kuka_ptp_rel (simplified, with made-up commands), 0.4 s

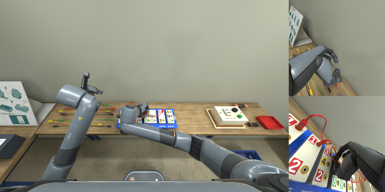R joints 32 12 -67 96 -13 -110 72, 485 -4 51, 1 -38 -93, 97 -21 10, 0, tips 16 36 107, 25 57 109, 6 44 65, -13 41 57. L joints 0 25 -10 137 -2 -90 103, 530 268 228, 59 -41 -70, -44 -89 16, 9, tips 17 -28 107, 26 -64 109, 6 -44 75, -13 -40 67. Torso joints 722. Base. Head 0 48. Camera 129 0 625, 67 0 -74, 0 -100 0

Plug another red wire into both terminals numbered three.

R: PTP_REL {A1 -0.66, A2 4.87, A3 0.81, A4 11.28, A5 0.19, A6 -4.32, A7 -4.39}
L: PTP_REL {A1 0.00, A2 -0.01, A3 -0.15, A4 -0.04, A5 -0.14, A6 0.03, A7 0.07}
L: GRIP(9.3)
